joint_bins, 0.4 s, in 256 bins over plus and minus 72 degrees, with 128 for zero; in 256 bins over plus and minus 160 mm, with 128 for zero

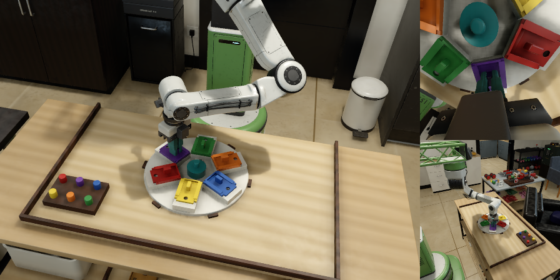R joints -67 52 114 120 -46 -92 -121, 597 -63 63, 0 0 -100, 86 -50 0, 11. Torso joints 505. Base. Camera 1524 223 986, -73 -14 -67, -21 98 3

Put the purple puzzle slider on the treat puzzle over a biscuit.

128 128 128 128 128 128 128 70 128 128 128 128
